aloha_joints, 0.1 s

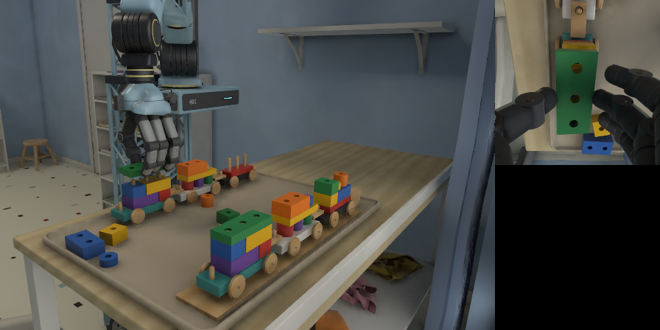R joints 49 34 -6 109 8 36 -56, 437 -503 135, 2 0 -100, 100 -6 2, 37, tips 0 -34 172, 30 38 178, 0 26 178, -30 38 178. Torso joints 485. Base. Camera 1096 -1063 357, -54 80 -26, 82 57 2
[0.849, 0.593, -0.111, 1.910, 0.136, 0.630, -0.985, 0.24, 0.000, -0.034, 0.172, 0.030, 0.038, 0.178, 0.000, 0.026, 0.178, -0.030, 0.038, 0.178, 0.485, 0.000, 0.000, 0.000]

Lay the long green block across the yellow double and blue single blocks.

[0.862, 0.592, -0.099, 1.915, 0.147, 0.622, -0.998, 0.14, 0.000, -0.028, 0.170, 0.030, 0.037, 0.178, 0.000, 0.015, 0.175, -0.030, 0.037, 0.178, 0.485, 0.000, 0.000, -0.001]
